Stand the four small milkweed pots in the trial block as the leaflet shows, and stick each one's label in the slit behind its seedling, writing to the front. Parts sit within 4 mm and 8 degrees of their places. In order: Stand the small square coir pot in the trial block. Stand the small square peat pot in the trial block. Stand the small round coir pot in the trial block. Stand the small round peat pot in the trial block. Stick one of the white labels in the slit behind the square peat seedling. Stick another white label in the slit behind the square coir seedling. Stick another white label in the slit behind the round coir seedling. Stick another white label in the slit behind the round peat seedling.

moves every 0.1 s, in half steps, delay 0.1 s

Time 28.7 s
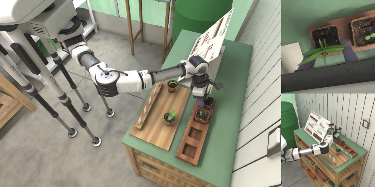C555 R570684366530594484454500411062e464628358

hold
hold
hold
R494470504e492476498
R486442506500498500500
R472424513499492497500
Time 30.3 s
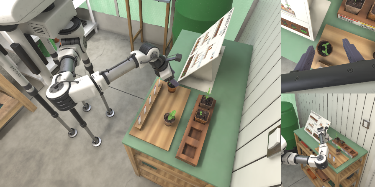C555 R532668390555582511521499402068e422627341

R480530513504488497500
R491522505
hold
R499500502500500500500
hold
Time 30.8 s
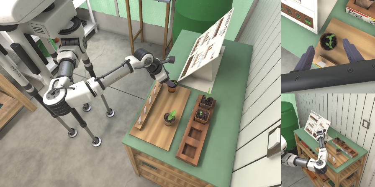C555 R530671392555582514525500403068e419631340

R502504501500500500510
R510522503
R517540506500502500500
R522554509
R522558509
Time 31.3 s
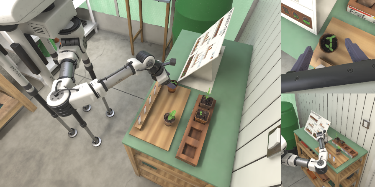C555 R533678393555582514524500403078e422635341

R520550505
R514536502e511510501
R506518501
hold
hold
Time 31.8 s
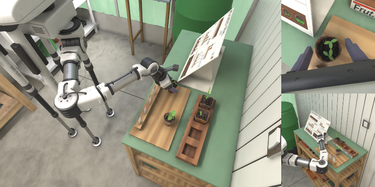C555 R536686393555582514524500403078e425638341

R500500500501500498470
hold
hold
hold
hold
hold
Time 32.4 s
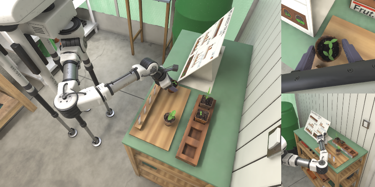C555 R536687393556582514524500403056e425639341

hold
hold
R500488500
R500466500
R499438497499502502500
R502414492499506502500
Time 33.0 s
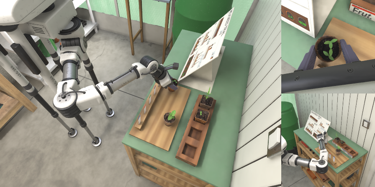C555 R536678393556582513523500403055e425635341

R507416477500518500500
R516440452500538500500e505450504
R523468433500552500500e508454506
R525486430500556500500
R523496429500556500500
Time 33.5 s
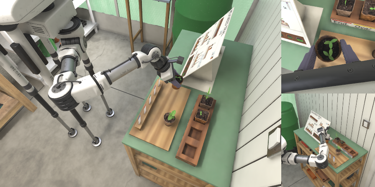C555 R540666381557582494490500401055e427624342

R521498428500556500500
R519500429500556500500
R519502429500556500500
R520500432499556502500e538478514
R518500431499554502500
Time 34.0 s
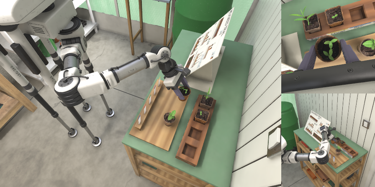C555 R545666362547582468443501418055e435620345

R517500433499554502500
R518502431499556502500
R517500433498556499500
R516502434498556499500
R514502434499556502500e556498527
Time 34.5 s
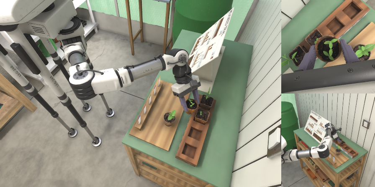C555 R549666344525582449410500456055e448619350

R516502434499556502500e560502531
R515506436500554500500e559504533
R515512441500552500500e562514537
R514520449499544502500
R509536462499534502500
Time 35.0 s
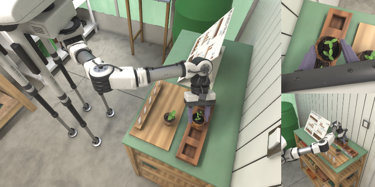C555 R553669327497582443400500505055e464621359

R505546476498522499500
R503546488
R501534498500502500500
R499516502
hold
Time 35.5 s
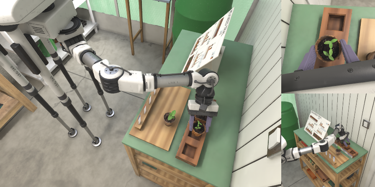C555 R553677325493582443401500513055e468627361

R500500500
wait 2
R498500499
hold
R497498496
R499500497
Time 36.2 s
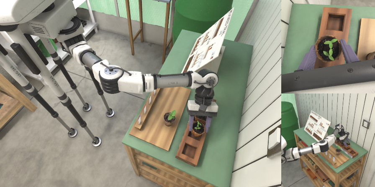C555 R553677325493582443401500512055e467627361

R498504499
R500508500
R500510500
R500510500
R500510500
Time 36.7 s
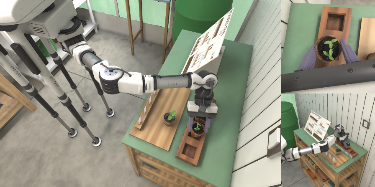C555 R553679325493582443401500512055e467628360

R500510500
R500510500
R500510500
R500510500
R500510500
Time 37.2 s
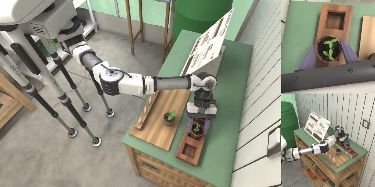C555 R553682325493582443401500512055e467630360

R500510500
R500510500
R500510500
R500508500
hold
